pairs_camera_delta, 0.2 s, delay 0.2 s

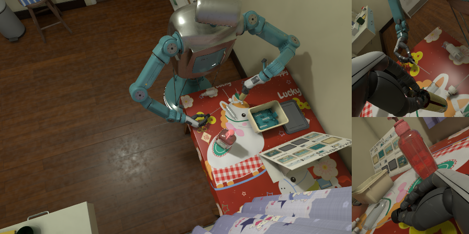R 191 2 1455, 83 -36 42, 50 81 -31, 4, tips 15 36 124, 22 54 126, 5 56 125. L 432 -168 1354, 5 35 94, 92 -38 10, 11, tips 15 -31 124, 21 -56 126, 4 -58 125. Base. Camera 2061, 3 -38 -93

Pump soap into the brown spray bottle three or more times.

R: position x=-5 y=+9 z=+17 rotation rx=+0.5 ry=+0.2 rz=-0.1 grip=-4 thumb thumb_x=+0 thumb_y=+14 thumb_z=-5 index index_x=-2 index_y=-8 index_z=-3 middle middle_x=+0 middle_y=-9 middle_z=-4 | L: position x=+0 y=+0 z=+0 grip=-11 thumb thumb_x=+1 thumb_y=-8 thumb_z=-2 index index_x=+0 index_y=+5 index_z=-2 middle middle_x=+0 middle_y=+2 middle_z=+0 | base forward=+0 left=+0 turn_left=+0.0
